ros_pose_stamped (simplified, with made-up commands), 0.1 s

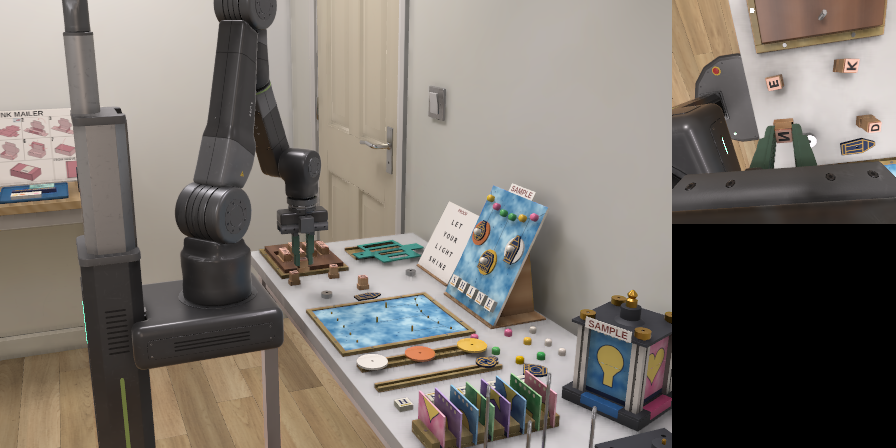R 282 98 81, 0 0 -100, 100 -5 0, 19. Base. Camera -217 -1478 653, 33 90 -28, 94 -35 -1
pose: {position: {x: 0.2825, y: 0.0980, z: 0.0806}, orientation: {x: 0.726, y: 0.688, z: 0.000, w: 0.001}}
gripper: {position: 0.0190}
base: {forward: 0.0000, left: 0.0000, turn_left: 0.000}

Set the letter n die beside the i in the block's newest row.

pose: {position: {x: 0.2835, y: 0.1189, z: 0.0931}, orientation: {x: 0.618, y: 0.786, z: 0.000, w: -0.001}}
gripper: {position: 0.0000}
base: {forward: 0.0001, left: 0.0000, turn_left: 0.000}
